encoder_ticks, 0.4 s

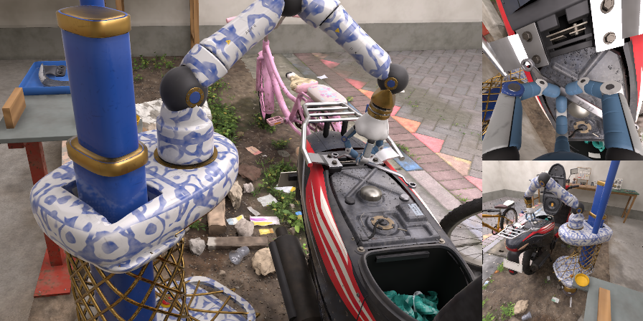R joints 16 50 -40 92 41 64 14, 426 -296 75, -2 20 -98, 6 -98 -20, 11, tips 0 -13 129, 13 6 132, -12 5 132. Torso joints 479. Base. Camera -671 -775 705, 68 55 -49, 64 -76 3
2228,2614,1592,3099,2518,2775,2212,11,0,-13,129,13,6,132,-12,5,132,479,0,0,2048

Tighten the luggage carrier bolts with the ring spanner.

2250,2640,1605,3078,2537,2784,2225,0,0,-14,131,9,5,129,-7,4,129,479,0,0,2048
